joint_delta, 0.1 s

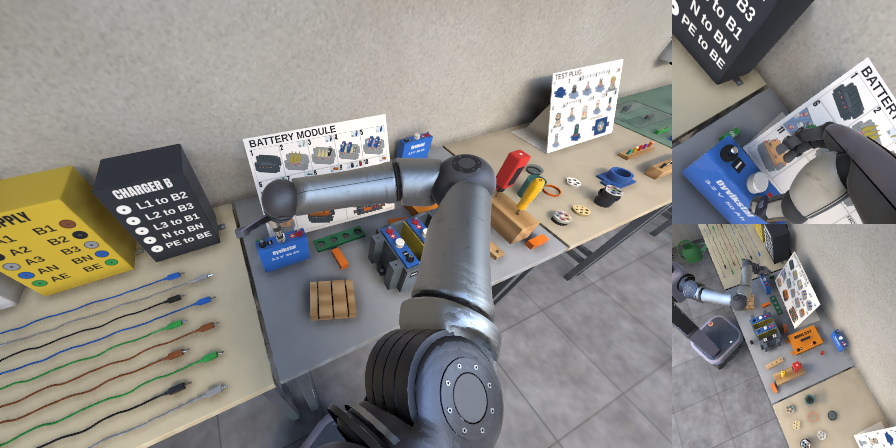R joints 119 74 53 118 -124 -66 78, 493 -280 147, 0 1 -100, 91 -41 0, 50, tips 12 8 105, 20 71 105, 5 71 105, -9 33 55. Torso joints 823. Base. Head -48 49. Camera 103 -61 644, 44 -49 -75, -75 -66 0

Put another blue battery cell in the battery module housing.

R494496496494489495521501t500500500i500500500m500500500r500501500 B500500500 E501500
